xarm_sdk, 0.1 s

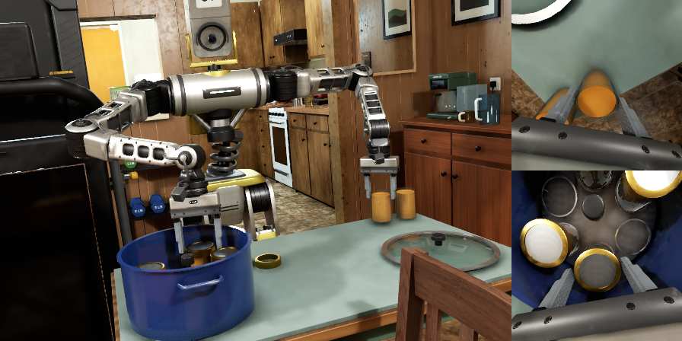R 469 -177 127, 14 -3 -99, -32 -95 -2, 78. L 248 446 105, -1 0 -100, -70 -71 1, 65. Base. Camera 1525 -345 492, -94 28 -18, 30 95 -9
right.set_servo_cartesian([469.4, -177.2, 127.0, -178.7, -8.0, -19.1])
right.set_gripper_position(600)
left.set_servo_cartesian([247.9, 445.9, 105.3, 179.6, 0.4, -44.5])
left.set_gripper_position(505)
base.move(0.0, 0.0, 0.0)

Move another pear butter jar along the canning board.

right.set_servo_cartesian([468.9, -178.0, 127.3, -178.8, -8.0, -19.1])
right.set_gripper_position(662)
left.set_servo_cartesian([250.8, 431.8, 114.7, 179.7, 0.2, -47.5])
left.set_gripper_position(402)
